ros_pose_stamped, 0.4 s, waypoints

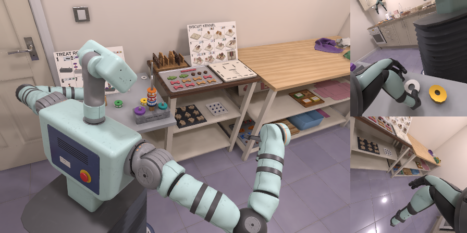R 430 -498 268, 0 0 -100, 100 0 0, 81, tips 13 -10 103, 18 89 104, 3 90 105. L 299 292 31, -45 -11 -89, -22 98 -1, 33, tips 13 -8 92, 12 -70 93, 5 -37 62. Base. Camera -288 -478 942, 67 35 -65, 52 -85 8
right_pose: {position: {x: 0.4299, y: -0.4984, z: 0.2679}, orientation: {x: -0.707, y: -0.707, z: 0.000, w: 0.001}}
right_gripper: {position: 0.0806}
right_thumb: {thumb_x: 0.0126, thumb_y: -0.0104, thumb_z: 0.1033}
right_index: {index_x: 0.0178, index_y: 0.0890, index_z: 0.1043}
right_middle: {middle_x: 0.0034, middle_y: 0.0896, middle_z: 0.1053}
left_pose: {position: {x: 0.2986, y: 0.2920, z: 0.0307}, orientation: {x: 0.105, y: -0.966, z: 0.029, w: 0.236}}
left_gripper: {position: 0.0325}
left_thumb: {thumb_x: 0.0132, thumb_y: -0.0083, thumb_z: 0.0919}
left_index: {index_x: 0.0124, index_y: -0.0701, index_z: 0.0928}
left_middle: {middle_x: 0.0051, middle_y: -0.0367, middle_z: 0.0623}
base: {forward: 0.0000, left: 0.0000, turn_left: 0.000}

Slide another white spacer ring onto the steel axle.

right_pose: {position: {x: 0.4299, y: -0.4983, z: 0.2678}, orientation: {x: -0.707, y: -0.707, z: 0.000, w: 0.002}}
right_thumb: {thumb_x: 0.0126, thumb_y: -0.0103, thumb_z: 0.1033}
left_pose: {position: {x: 0.2991, y: 0.2941, z: -0.0006}, orientation: {x: 0.101, y: -0.967, z: 0.027, w: 0.232}}
left_gripper: {position: 0.0328}
left_thumb: {thumb_x: 0.0129, thumb_y: -0.0074, thumb_z: 0.0927}
left_index: {index_x: 0.0123, index_y: -0.0702, index_z: 0.0927}
left_middle: {middle_x: 0.0052, middle_y: -0.0366, middle_z: 0.0628}
